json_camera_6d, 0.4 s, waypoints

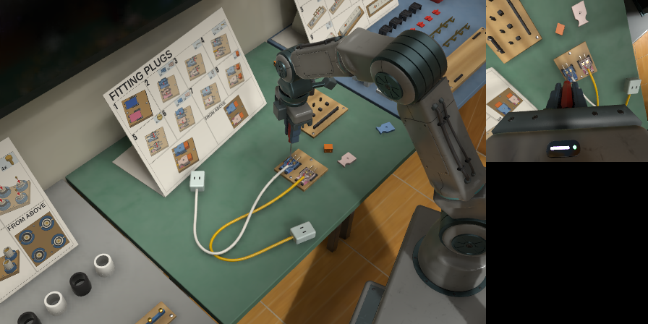R 120 -69 1442, 3 65 76, 38 70 -61, 20. Base. Camera 1932, -2 -65 -76
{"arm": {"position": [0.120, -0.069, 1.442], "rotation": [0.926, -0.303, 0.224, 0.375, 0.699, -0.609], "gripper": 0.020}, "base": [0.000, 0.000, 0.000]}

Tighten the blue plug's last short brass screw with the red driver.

{"arm": {"position": [0.120, -0.071, 1.439], "rotation": [0.241, -0.744, 0.623, 0.970, 0.169, -0.174], "gripper": 0.015}, "base": [0.000, 0.000, 0.000]}
